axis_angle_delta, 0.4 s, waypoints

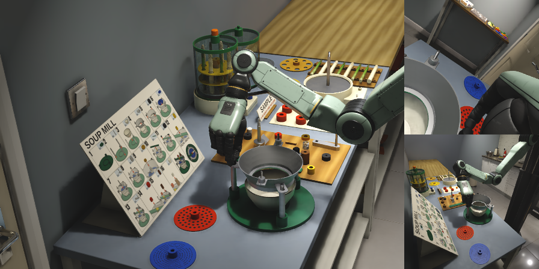R 647 162 147, 0 3 -100, 0 100 3, 6, tips 20 37 148, 22 70 151, 8 54 78, -13 51 69. Base. Camera -66 1457 1059, 46 -74 -49, -87 -50 -6

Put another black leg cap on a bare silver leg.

position: 0.0 0.0 0.0; gripper: 0.6; thumb: 0.0 -0.1 -0.1; index: 0.0 0.1 0.0; middle: 0.0 0.0 0.0; ring: 0.0 0.0 0.0
base: 0.0 0.0 0.0
